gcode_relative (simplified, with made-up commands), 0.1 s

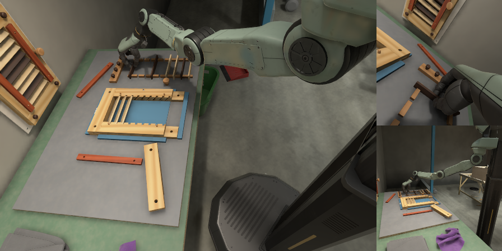R 868 -40 42, 4 3 -100, 82 58 5, 2, tips 20 45 148, 31 66 150, 8 66 150, -13 48 76. Base. Camera 16 401 746, 44 -38 -81, -74 -66 -10

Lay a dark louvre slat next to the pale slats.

G91 G1 X0.0 Y0.0 Z10.9 A0.0 B0.0 C0.0 S0.0
